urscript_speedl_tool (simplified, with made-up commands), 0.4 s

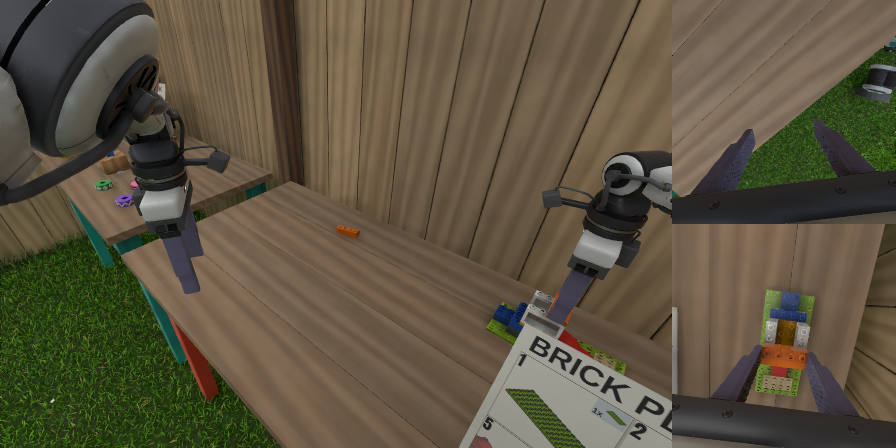R 415 442 399, 0 100 0, 68 0 73, 62. L -252 373 422, 0 100 0, 28 0 -96, 86. Base. Camera 552, 0 56 83, 100 0 0

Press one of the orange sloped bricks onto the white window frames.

right: speedl(in_tool([0.000, 0.000, 0.016, 0.00, 0.00, 0.00]), a=5)
right: rq_move(150)
left: speedl(in_tool([0.000, 0.000, 0.000, 0.00, 0.00, 0.00]), a=5)
left: rq_move(83)
set_base([0.000, 0.000, 0.000])
